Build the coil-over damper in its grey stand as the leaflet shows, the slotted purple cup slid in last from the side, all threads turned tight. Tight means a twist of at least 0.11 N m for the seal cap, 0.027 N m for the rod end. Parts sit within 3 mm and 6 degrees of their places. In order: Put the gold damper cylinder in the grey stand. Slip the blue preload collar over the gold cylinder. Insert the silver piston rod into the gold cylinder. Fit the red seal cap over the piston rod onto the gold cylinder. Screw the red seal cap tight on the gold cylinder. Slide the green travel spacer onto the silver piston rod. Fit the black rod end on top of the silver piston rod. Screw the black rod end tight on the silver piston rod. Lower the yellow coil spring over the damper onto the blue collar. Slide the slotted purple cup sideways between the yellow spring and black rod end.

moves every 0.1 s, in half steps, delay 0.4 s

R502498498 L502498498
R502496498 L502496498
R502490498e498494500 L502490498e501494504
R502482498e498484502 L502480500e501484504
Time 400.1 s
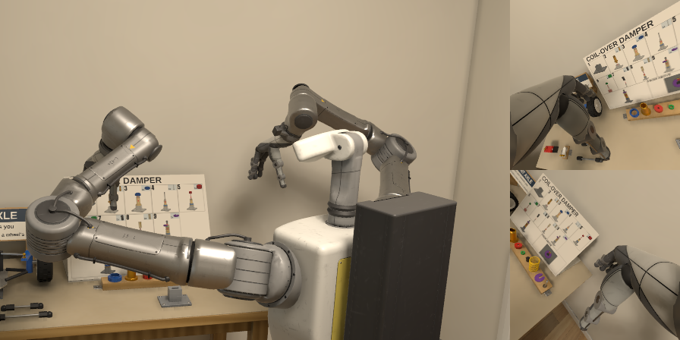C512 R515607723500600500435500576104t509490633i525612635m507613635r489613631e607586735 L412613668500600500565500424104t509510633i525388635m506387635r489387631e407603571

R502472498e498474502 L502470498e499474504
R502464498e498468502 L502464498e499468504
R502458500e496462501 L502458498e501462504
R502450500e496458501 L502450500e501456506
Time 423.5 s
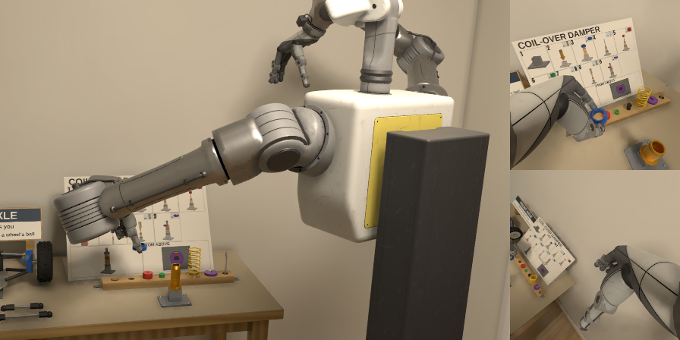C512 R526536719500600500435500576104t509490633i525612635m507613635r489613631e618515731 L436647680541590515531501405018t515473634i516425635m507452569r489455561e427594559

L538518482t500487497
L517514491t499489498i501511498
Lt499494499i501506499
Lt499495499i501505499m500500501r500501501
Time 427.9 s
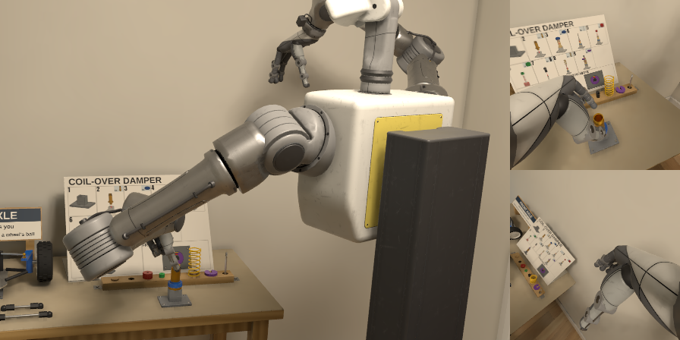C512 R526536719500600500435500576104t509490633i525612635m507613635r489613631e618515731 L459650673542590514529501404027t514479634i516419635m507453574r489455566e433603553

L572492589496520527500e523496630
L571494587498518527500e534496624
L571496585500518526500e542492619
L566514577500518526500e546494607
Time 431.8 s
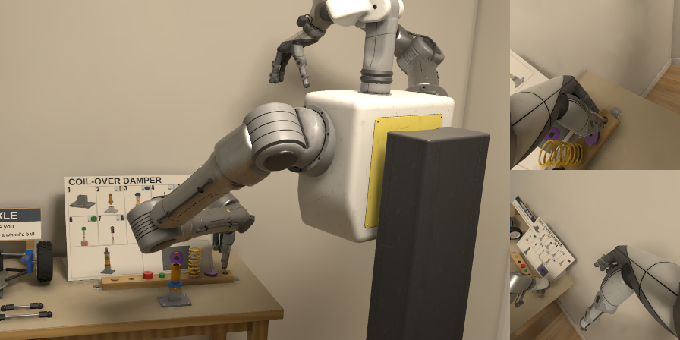C512 R526536719500600500435500576104t509490633i525612635m507613635r489613631e618515731 L489668716500600500496500400004t516465634i517436636m507453581r489456571e452610609

Lt500498499
Lt500496499i500505498m500500497r500500498
L499496496t500496498r500500497
L499482496t501494498i501505498m500500496r500500497
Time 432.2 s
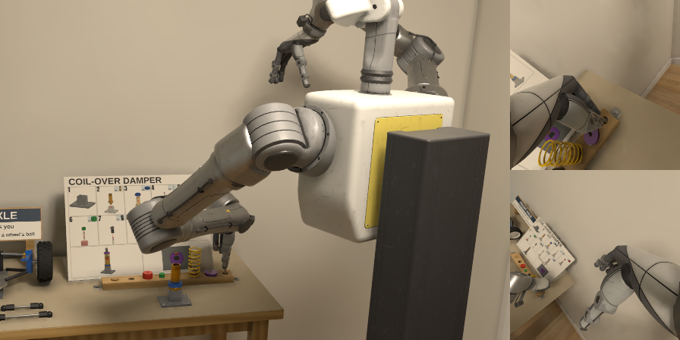C512 R526536719500600500435500576104t509490633i525612635m507613635r489613631e618515731 L489668716500600500496500400000t517460635i518441636m507453581r489456571e452610609

L500464498m500500497r500500497
L500448498e483474511
L500436498t500495499m500500498r500499498e480468513
L499418496e476460514
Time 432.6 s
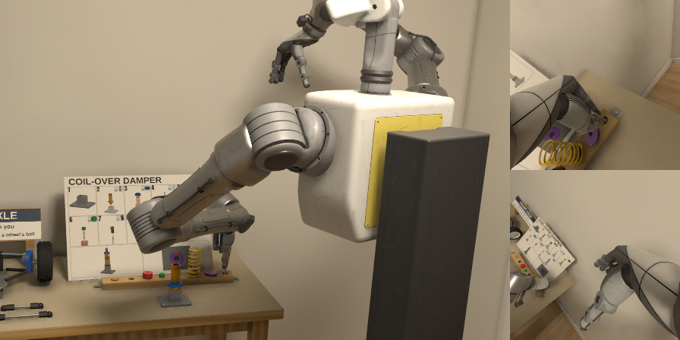C512 R526536719500600500435500576104t509490633i525612635m507613635r489613631e618515731 L489666715500600500496500400000t517460634i518442636m507453577r489456569e452610609

L497406490e471454512
L482408472e461456494
L466424450e451462469
L451450430
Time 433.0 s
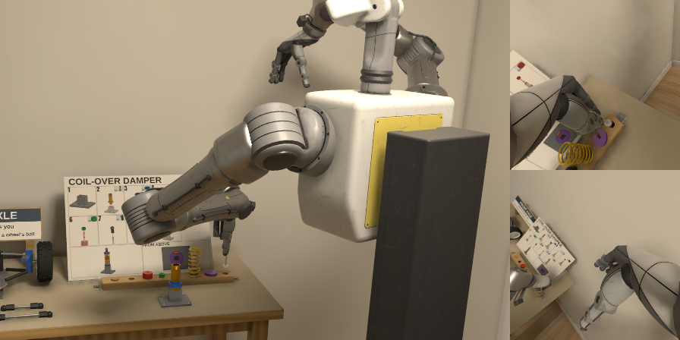C512 R526536719500600500435500576104t509490633i525612635m507613635r489613631e618515731 L489656715500600500496500400000t517460634i518442636m507453575r489456566e449606610

L442472418
L437490412
L436498410
L438500410
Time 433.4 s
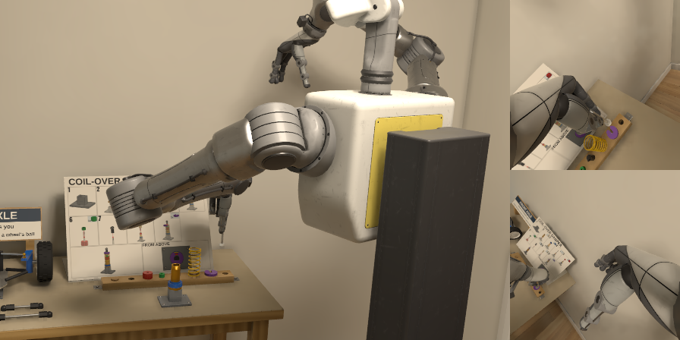C512 R526536719500600500435500576104t509490633i525612635m507613635r489613631e618515731 L483638707500600501496501400000t517460634i518442636m507453574r489455566e438596603

L439502412
L441504416e470470405
L446506421
L459512441
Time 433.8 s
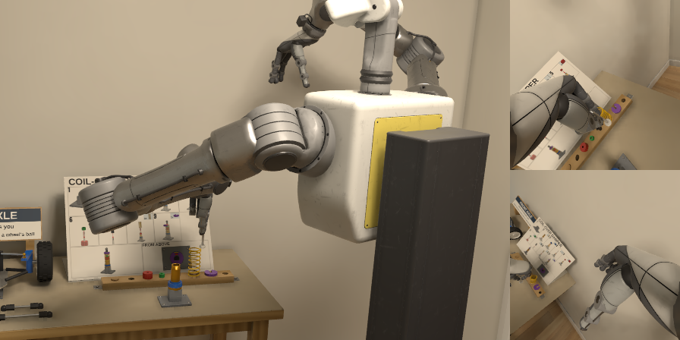C512 R526536719500600500435500576104t509490633i525612635m507613635r489613631e618515731 L470636688500600501496501400000t517460634i518442636m507453574r489455566e429594583

L474516463
L489512483
hold
L502500500
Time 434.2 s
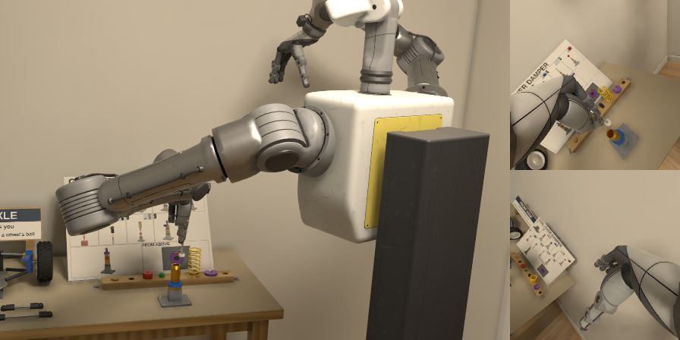C512 R526536719500600500435500576104t509490633i525612635m507613635r489613631e618515731 L459638673500600501496501400000t517460634i518442636m507453574r489455566e425589565

hold
hold
hold
hold
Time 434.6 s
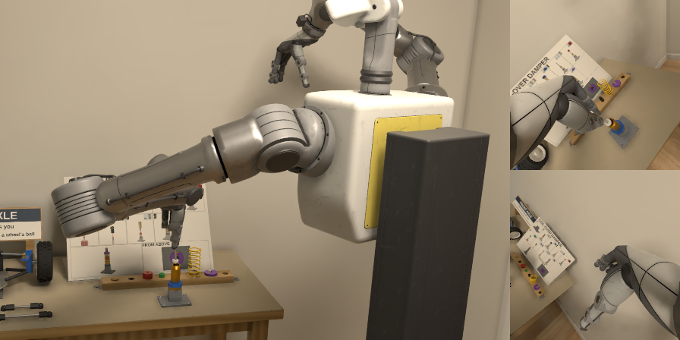C512 R526536719500600500435500576104t509490633i525612635m507613635r489613631e618515731 L457640671500600500496500400000t517460634i518442636m507453574r489455566e425589562

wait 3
L504498499
hold
L502498500
hold
hold
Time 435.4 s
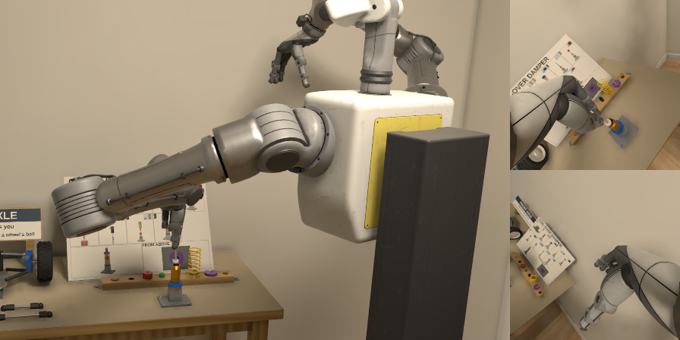C512 R526536719500600500435500576104t509490633i525612635m507613635r489613631e618515731 L457640671500600500496500400000t517460634i518442636m507453574r489455566e425589562

L502504500500498498500
L502508502
L502510500
L500510500
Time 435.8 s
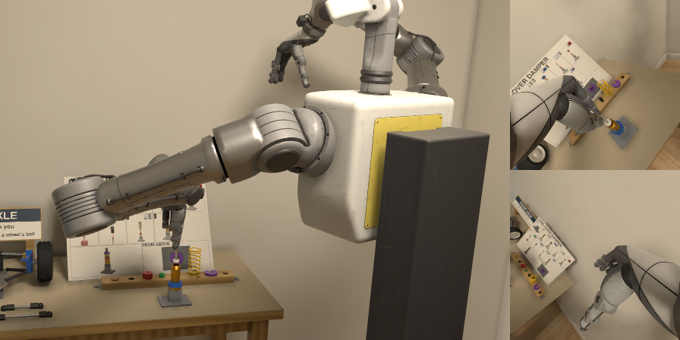C512 R526536719500600500435500576104t509490633i525612635m507613635r489613631e618515731 L458640671500600500496500400000t517460634i518442636m507453574r489455566e425589563

L502512498
L502516498
L502524498
L502530498
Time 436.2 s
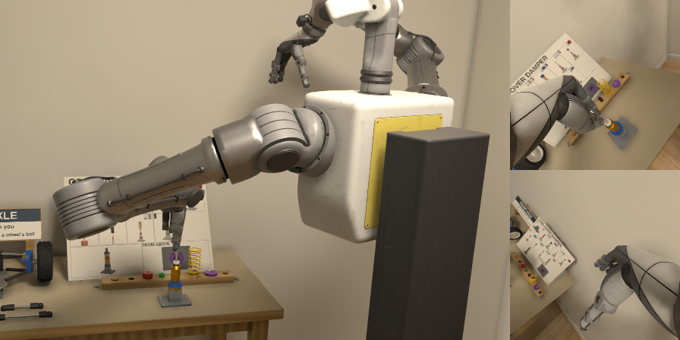C512 R526536719500600500435500576104t509490633i525612635m507613635r489613631e618515731 L458642671501600500497500400000t517460634i518442636m507453574r489455566e425590563

L502526498
L502518498
L500510498
hold
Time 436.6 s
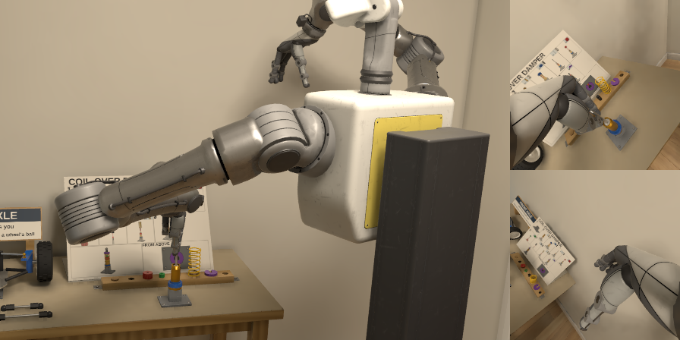C512 R526536719500600500435500576104t509490633i525612635m507613635r489613631e618515731 L458646672501600500497500400000t517460634i518442636m507453574r489455566e427593563

hold
hold
Lt501497499i500503499
L502496500t500499500i500501500
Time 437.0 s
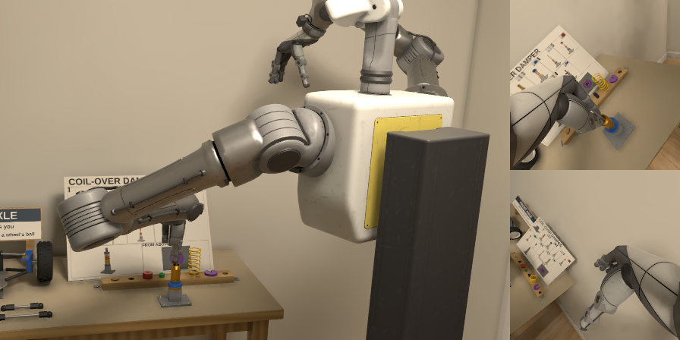C512 R526536719500600500435500576104t509490633i525612635m507613635r489613631e618515731 L458650671501600500497500400000t517460634i518442636m507453574r489455566e428595562

Lt500501500i500499500
L502494498t500501500
L502482498t500501500i500499500
L502468498t500501500i500499500
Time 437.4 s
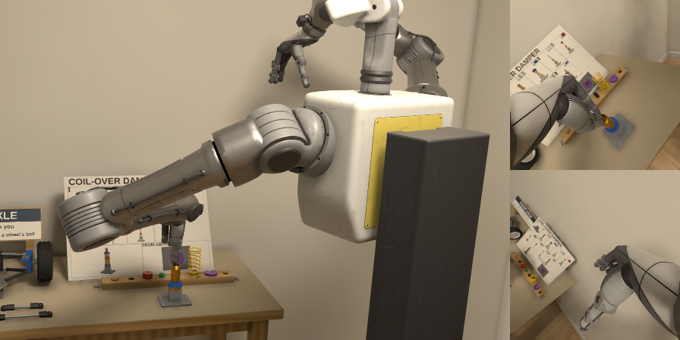C512 R526536719500600500435500576104t509490633i525612635m507613635r489613631e618515731 L458650672501600500497500400000t517460634i518441636m507453574r489455566e428595562

L502452498t499505500i499494500m500500502r500500501
L502440498t499508500i499491500r500501503
L500446498t499506500i499491500m500501503r500501504
L500458500m500500502r500501504
